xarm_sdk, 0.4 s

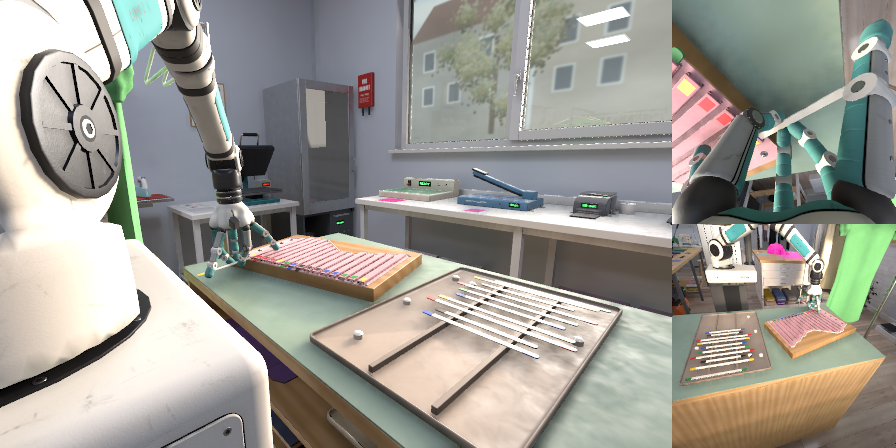R 418 547 41, 4 1 -100, -29 96 0, 10, tips 0 -13 148, 107 -34 135, 8 10 147, -8 10 147, -105 -34 135. Base. Camera 100 -234 299, 62 75 -21, 77 -64 -2
arm.set_servo_cartesian([418.0, 546.7, 40.8, -180.0, 2.4, -163.4])
arm.set_gripper_position(51)
arm.move_thumb(0.0, -12.5, 147.6)
arm.move_index(106.8, -34.4, 134.7)
arm.move_middle(7.5, 10.4, 147.2)
arm.move_ring(-7.8, 10.3, 146.6)
arm.move_little(-104.9, -34.3, 135.0)
base.move(0.0, 0.0, 0.0)

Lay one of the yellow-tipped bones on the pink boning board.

arm.set_servo_cartesian([429.8, 550.4, 41.2, -180.0, 3.0, -163.4])
arm.set_gripper_position(0)
arm.move_thumb(0.0, -9.3, 146.0)
arm.move_index(108.1, -35.2, 133.2)
arm.move_middle(6.5, 7.4, 145.6)
arm.move_ring(-6.8, 8.3, 145.5)
arm.move_little(-105.0, -34.4, 134.9)
base.move(-0.1, 0.1, 0.0)
